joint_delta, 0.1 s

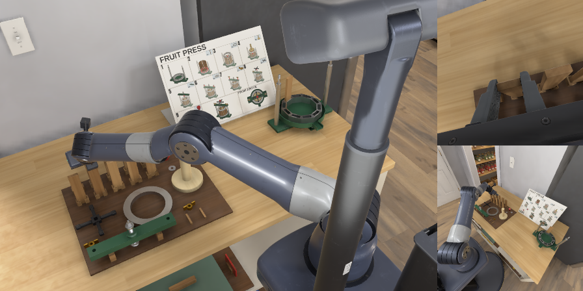R joints -41 76 30 -36 47 -120, 703 439 125, 65 0 -76, 0 -100 0, 29. Torso joints 546. Base. Camera -329 491 1041, 66 -32 -68, -47 -88 -4

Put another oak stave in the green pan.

R500490500506508492489 B500500500
